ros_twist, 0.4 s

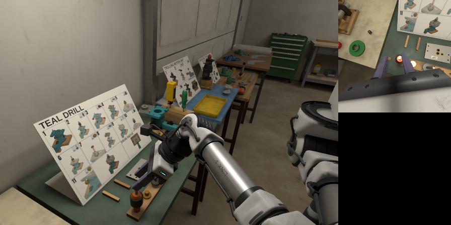R 633 216 160, 55 30 -78, 48 -88 0, 36. Base. Camera 379 543 593, 41 -78 -47, -87 -49 5

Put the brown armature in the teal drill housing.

twist: {linear: {x: 0.029, y: -0.013, z: -0.063}, angular: {x: 0.02, y: 0.00, z: 0.02}}
gripper: {position: 0.036}
cmd_vel: {linear: {x: 0.000, y: 0.000}, angular: {z: 0.000}}
